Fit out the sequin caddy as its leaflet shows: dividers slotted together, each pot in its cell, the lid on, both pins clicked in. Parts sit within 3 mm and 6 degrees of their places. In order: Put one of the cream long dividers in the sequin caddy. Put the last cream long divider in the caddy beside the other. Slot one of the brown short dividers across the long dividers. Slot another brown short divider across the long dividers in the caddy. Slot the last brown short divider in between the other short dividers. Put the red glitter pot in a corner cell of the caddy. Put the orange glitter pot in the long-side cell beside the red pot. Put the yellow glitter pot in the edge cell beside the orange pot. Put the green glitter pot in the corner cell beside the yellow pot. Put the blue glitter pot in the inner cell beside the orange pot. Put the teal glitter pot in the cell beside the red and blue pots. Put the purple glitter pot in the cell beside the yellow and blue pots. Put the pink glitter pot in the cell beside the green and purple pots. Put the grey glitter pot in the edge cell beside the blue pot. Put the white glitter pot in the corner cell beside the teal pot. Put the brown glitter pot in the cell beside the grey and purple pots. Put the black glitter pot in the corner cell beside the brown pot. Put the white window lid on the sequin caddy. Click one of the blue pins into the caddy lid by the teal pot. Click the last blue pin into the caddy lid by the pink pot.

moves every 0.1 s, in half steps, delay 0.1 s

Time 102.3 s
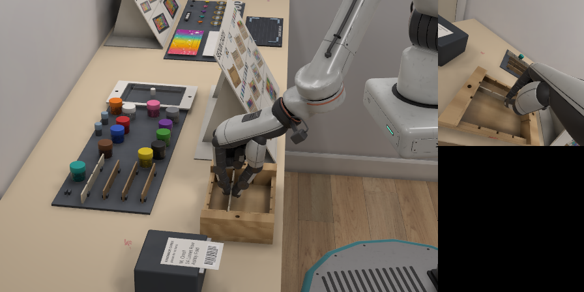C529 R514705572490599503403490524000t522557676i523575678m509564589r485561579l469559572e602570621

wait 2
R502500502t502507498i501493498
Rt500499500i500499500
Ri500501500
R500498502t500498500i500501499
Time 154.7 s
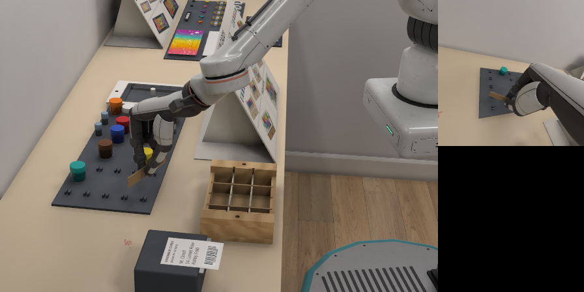C529 R470698581483598493424492565000t521555676i523574678m509563590r486559580l469559573e581584620

R561496482500538498500m500501499r500502499l500501500
R561496482500538498500
R561494484500538496500
R561496484502538496500
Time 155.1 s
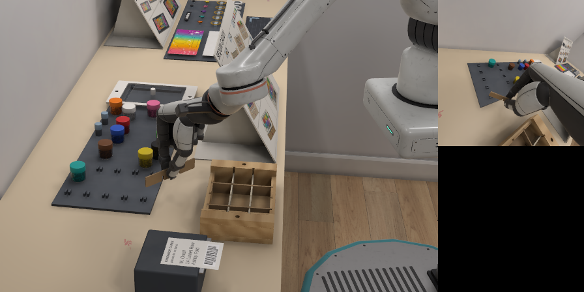C529 R483697577482598498446492584000t521555676i523574678m509564589r486561580l469560572e584585614

R559494482502538498500
R559496482500538498500
R561496482500540496500
R559496484500538496500
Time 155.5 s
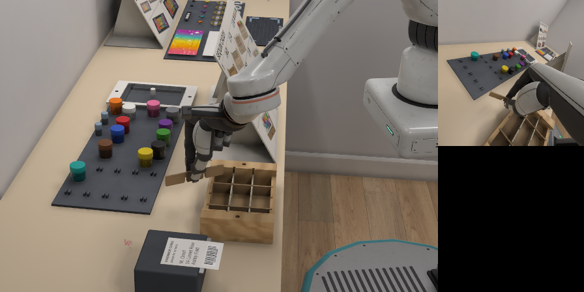C529 R496696574483598503472492596000t521555676i523574678m509565589r486561580l468560572e586588608

R559496484500538498500
R559494484500538498500
R559496484500538498500
R557498484500538498500
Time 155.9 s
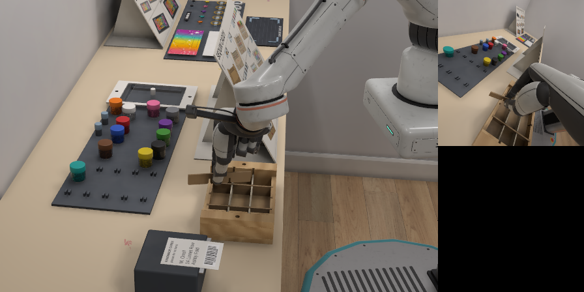C529 R508695570484598507500493600000t521555676i523574678m509565589r486561580l468560572e586592603

R549504486500532498500
R538508491500524496500
R522512497500514496500
R508512500
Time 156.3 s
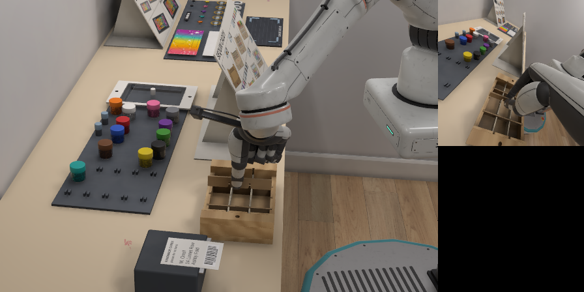C529 R518696567487599511521492597000t521555676i523574678m509565589r486561580l468560572e586596600

R504508502
R502502502498500500500
R502500502
hold
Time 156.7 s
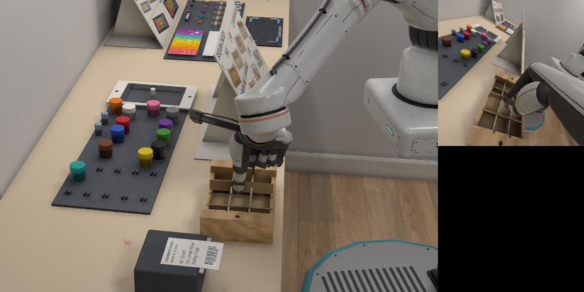C529 R518698567487599510522493597000t521555676i523574678m509565589r486561580l468560572e586597600

hold
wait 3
R500500504500500496500
R500504506500498492500
R498506506500496490500
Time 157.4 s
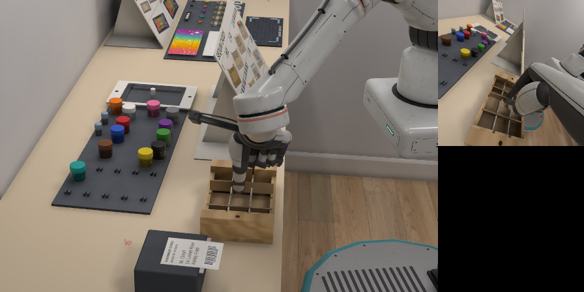C529 R518698567489599510522492597000t521555676i523574678m509564589r486561580l468560572e585598600

R498504504498496492500
R500504504
R502504502500502498500
R502502502500508498500
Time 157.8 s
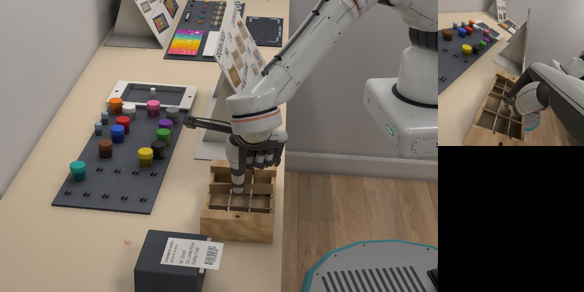C529 R518700568494599509519492598000t521555676i523574678m509565589r486561580l468560572e584599600

R500500502500512498500
R500500504500510498500
R500502504500506498500
R500500504498498502500
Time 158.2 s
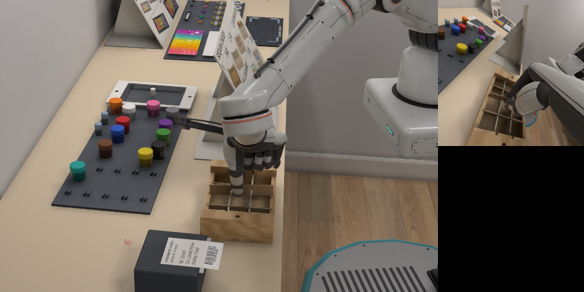C529 R518700568496599510526491596000t521555676i523574678m509565589r486561580l468560572e582602599

R500502504500492506500
R502502502500492508500
R504502502500494508500
R504500500500498506500
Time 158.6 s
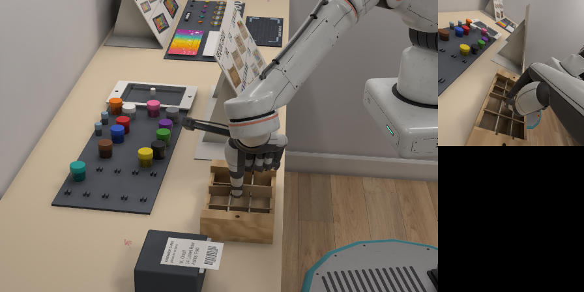C529 R517701568492599510522492597000t521555676i523574678m509565589r486561580l468560572e583600600

hold
R502498498500500502500
hold
R502500500
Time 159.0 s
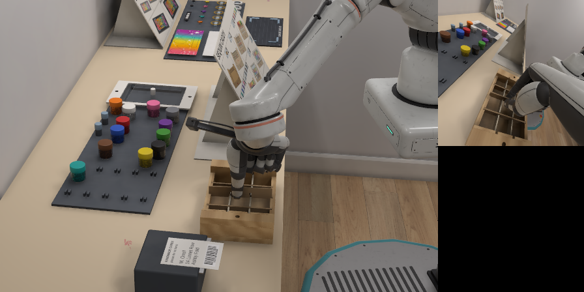C529 R518702567490599510522492597000t521556676i523574678m509565589r486561580l468560572e584600599

R502502502500500502500
R504502502
R506500502500500502500
R506502504
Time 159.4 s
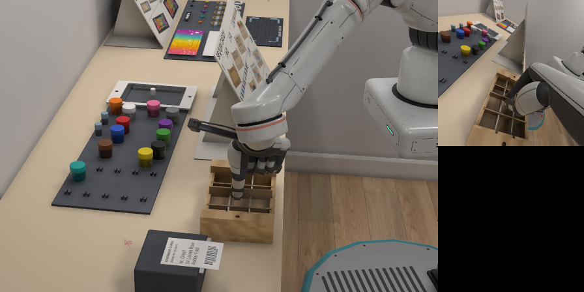C529 R518702567489599510522492597000t521556676i523574678m509565589r486561580l468560572e585600599

R502502502
R502502502
R502502502
hold
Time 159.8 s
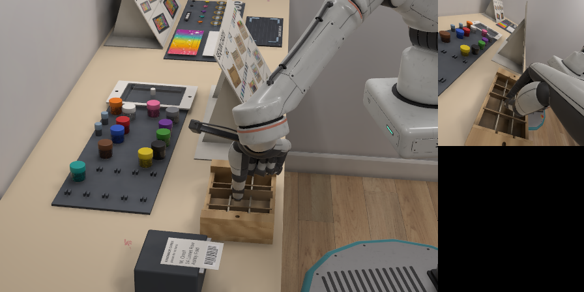C529 R518703567488599510522492597000t521555676i523574678m509564589r486561580l468560572e585600599

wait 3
R502498502
hold
hold
R500496502
R498496502
hold
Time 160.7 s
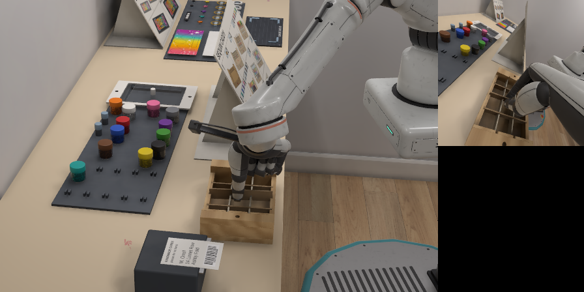C529 R518703567488599510522492597000t521556676i523574678m509564589r486561580l468560572e585600599

R502500502
hold
hold
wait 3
R502506502
